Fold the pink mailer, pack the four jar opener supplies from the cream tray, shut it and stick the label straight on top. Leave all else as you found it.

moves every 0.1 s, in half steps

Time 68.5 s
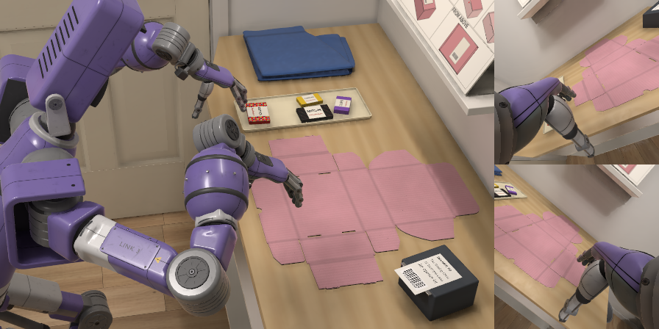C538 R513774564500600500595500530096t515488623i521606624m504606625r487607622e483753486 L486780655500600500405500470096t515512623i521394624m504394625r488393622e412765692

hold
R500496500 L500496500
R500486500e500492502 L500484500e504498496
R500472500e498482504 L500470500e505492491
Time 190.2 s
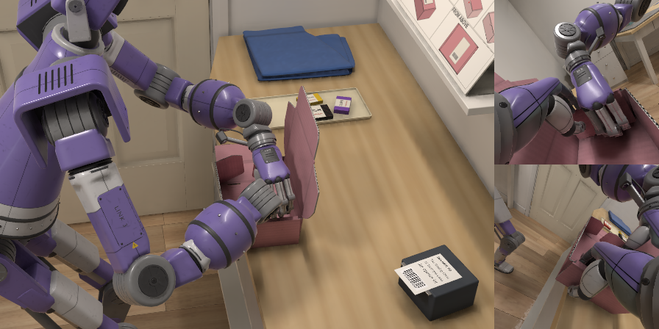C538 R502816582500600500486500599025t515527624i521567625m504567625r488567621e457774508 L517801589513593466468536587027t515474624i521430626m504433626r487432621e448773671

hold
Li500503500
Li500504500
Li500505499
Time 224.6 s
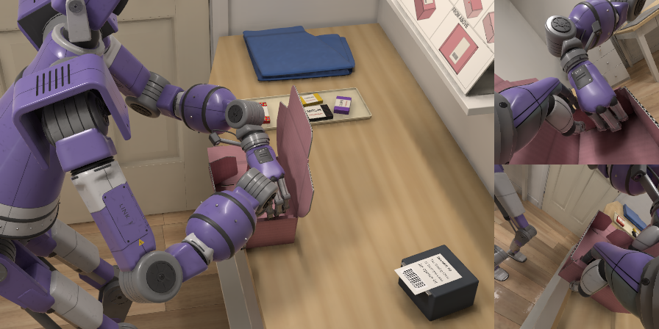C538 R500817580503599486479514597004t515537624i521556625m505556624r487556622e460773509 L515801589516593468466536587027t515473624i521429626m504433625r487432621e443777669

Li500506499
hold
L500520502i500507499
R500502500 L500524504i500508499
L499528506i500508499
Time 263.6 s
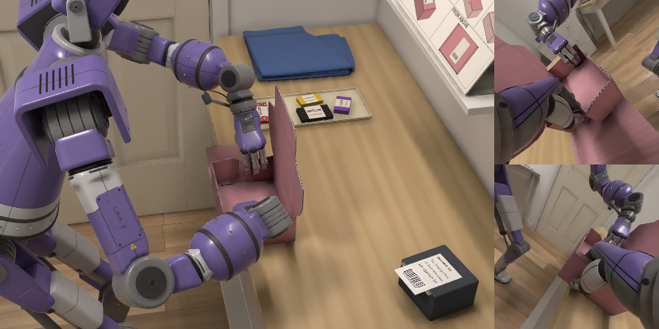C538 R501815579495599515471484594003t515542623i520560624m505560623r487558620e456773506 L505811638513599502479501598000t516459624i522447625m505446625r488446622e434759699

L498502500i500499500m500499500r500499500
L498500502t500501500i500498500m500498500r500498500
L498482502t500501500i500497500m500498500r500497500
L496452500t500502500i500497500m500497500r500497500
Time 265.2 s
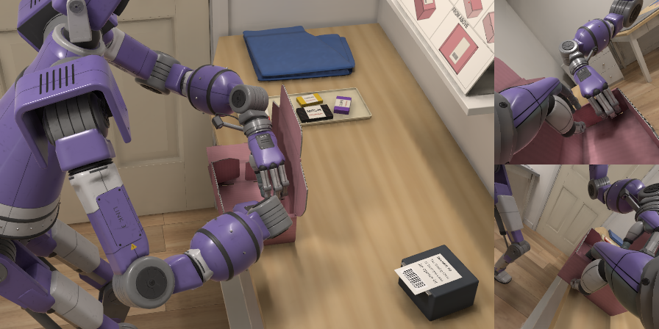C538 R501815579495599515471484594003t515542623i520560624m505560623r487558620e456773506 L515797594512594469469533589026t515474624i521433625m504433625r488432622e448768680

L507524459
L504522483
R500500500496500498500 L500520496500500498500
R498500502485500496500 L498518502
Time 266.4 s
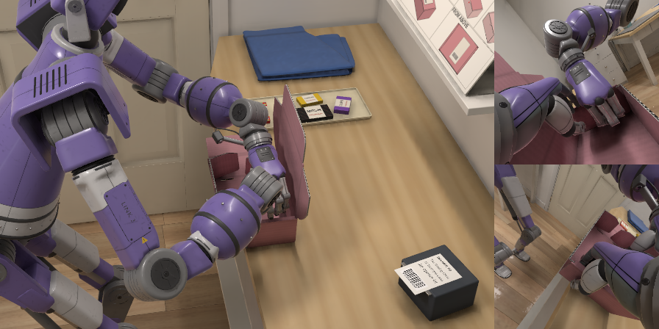C538 R501816579504599487472514595004t515540624i520559623m505558622r487556619e462772509 L515802590514592464469538587030t515474624i522424627m504433625r488432622e447772675

Li499515498
Li499517498
Li499518497
R500502502504500502500 L500530504i499518497
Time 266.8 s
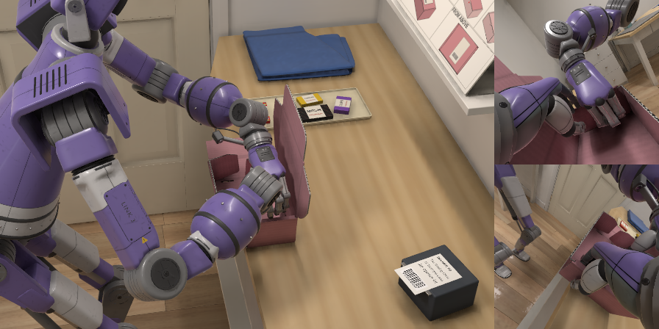C538 R501816580504599487472513595004t515540623i520559623m505558622r487556619e462772509 L515801590514592464469539587028t515474624i521428626m504433625r488432622e447772675

R500500502510504503500 L502526502i499518496
R502498502517506504500 L502522500i499516496
R500498504519506506500 L504518498
R501496506515506504500t500516494i500490497m500498499r500499500 L502516500
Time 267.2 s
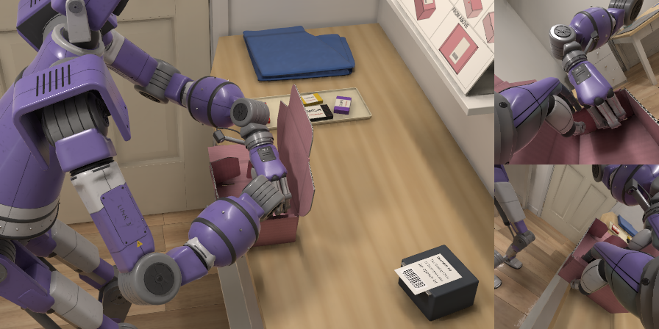C538 R501815580500600498475502597004t515540623i520559623m505559623r487557620e459772507 L516801589513593466469537588024t515474624i521437625m504434624r488432622e448771675

R500496504508506501500t500499500i500499500m500499500r500499500 Li499509498
R502496502506506501500i500500499m500501500r500500499 Li499507498m500499501
R502494500508506501500t500499500i500501500r500501499 Li499506499
R502492500508504501500i500501500 Li500505499
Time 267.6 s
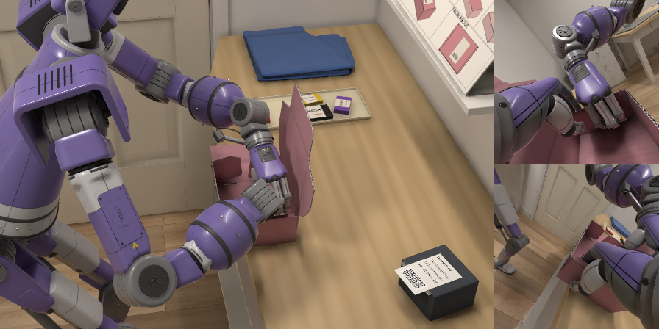C538 R501814581500600503480497598009t515537624i520561624m505560623r486559619e457773506 L516801589513593466469536588024t515474624i520438625m504433625r488432622e449771675

R502490500506504501500 Li500504499
R502490500504504502500 Li500503499
R502494500 Li500502499
R502498500t500502499 L501508506i500501500
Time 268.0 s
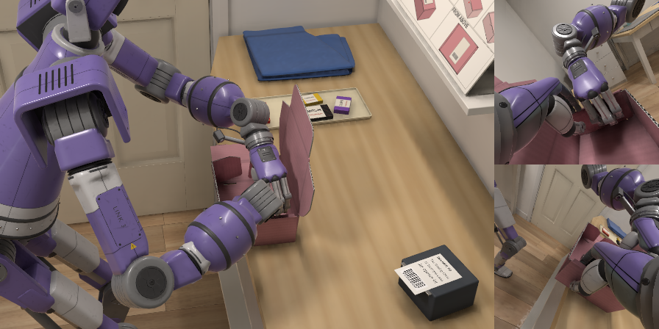C538 R501813581499600505481494598009t514537624i520561624m505560623r486559619e457773505 L516801589514593467469536588025t515474624i521437624m504432625r488432622e449771675

R502498500i500498500 L501490510
L499478522508502503500t500502500i500498500m500499500r500498500
L496474539515504506500i500496501
Rt501503499i500498499 L492480555523508509500i500494501
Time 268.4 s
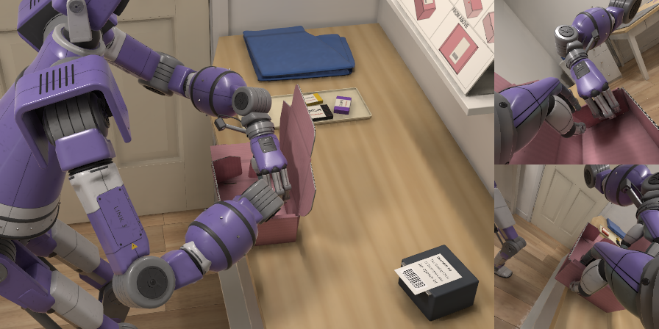C538 R501812581499600505481494598009t514536624i520560624m505560623r486559619e457772505 L515797594511595472469530590027t515475624i521435625m504431625r488431622e450768678

L492488567527510511500
R502502500499500508500i500498499r501499500 L490494572529512511500
R504502500495500523500i500498499 L490496576527510511500
R506502501494500533500t500503499 L488498574521508510500
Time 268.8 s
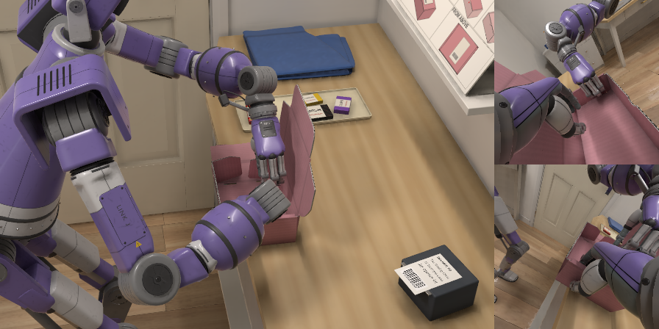C538 R501813581488599503482495598008t515537624i520560623m505560623r487559620e459772507 L513795612501600493476507597030t515476624i521431626m504431625r488430622e453760685

R506502503494500537500i500498499r500499500 L487502578515506506500
R506504501492500537500m500499500 L485508580510504503500
R506504501492500537500i500497499m500497499 L483510582e465480546
R506504501495500529500 L483512582
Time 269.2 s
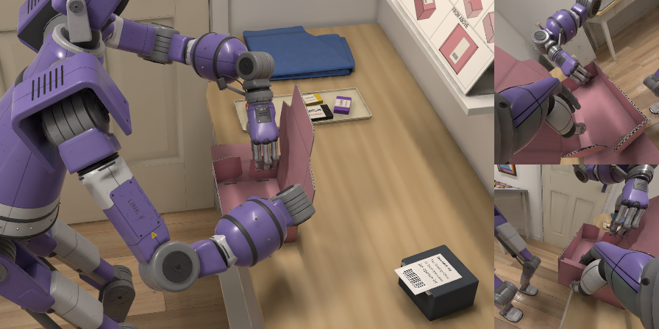C538 R502813581462592499483495598007t515537623i520559623m505559622r487559620e467772515 L509797630499600500478500598030t515476624i521431626m504431625r488430622e448756693

R502508502 L483514582
R500510500498500502500t501503499m500498500 L487510562
R500512500m500498500 L493504531
R500514500t500504499m500497500
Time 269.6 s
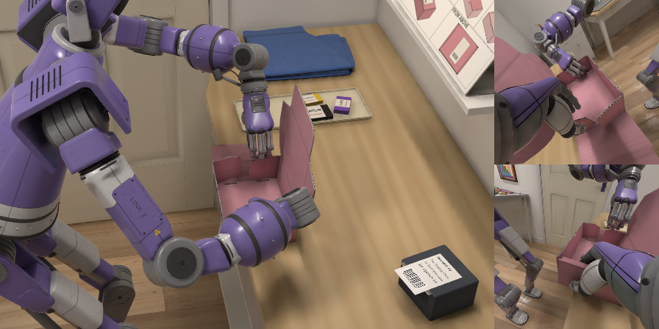C538 R502814581459591498483495598006t516537623i520558623m505558623r487558620e469772517 L507798640499600499478501598030t515476624i521431626m504431625r488430622e441754700

R500514498r500501500
R498512498t500505498
Rm500497499
Rt499505498
R500506500
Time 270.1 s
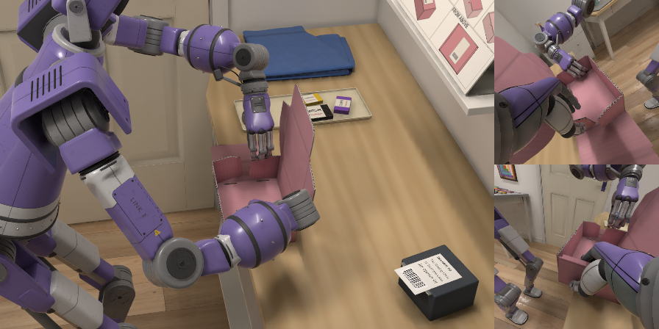C538 R502816581459591498483495598006t516538623i520558623m505558623r487559620e469772517 L507798640499600499478500598030t515476624i521431626m504431625r488430622e441754700

Ri499498500m500497498
Rt499506498
hold
R500504500500502502500m500496499 L502508500i500501500r500503500
R500502500498506504500t498506499i501499500 L504520498500502500500t501492499i500505499m500503499
R500500500499510506500t498507499 L504530498t500499501i500503500m500503500
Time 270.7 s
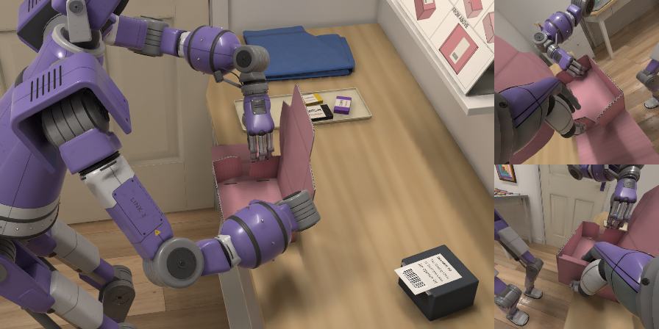C538 R502816581458591498484495599006t516538623i519559623m505558623r487559620e469772517 L507800640499600500478500598029t515476624i521432625m504431625r488432622e441754699

R500500500499512506500m500496498 L504534500500502500500t500497501i500504500m500505500r500504500
R500500500499512508500i500498499m500495498 L504534500500502500500t500500501i501500500m499500500
R502498500499510508500t499508497m500495497r500499500 L504532500500502500500t501484495i500509497m500504498
R502498500499508506500 L504524498500502500500t500498500i500501500m500502500
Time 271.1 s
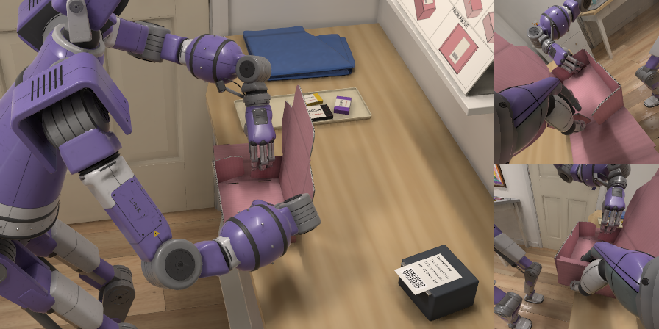C538 R502815581452588501493495600006t514538624i520559623m504558623r487560620e468772517 L508807640499600499480500598017t515468624i521438624m504435625r488436622e441757697

Rt500508497m501494497r499498500 L502512498t500493498i500503500m500502500
Lt501488496i500506498m500504499
Lt500504501i500498501m500500501
Rt501508497r500499499 Lt499504503i500500502m500503501r500506500
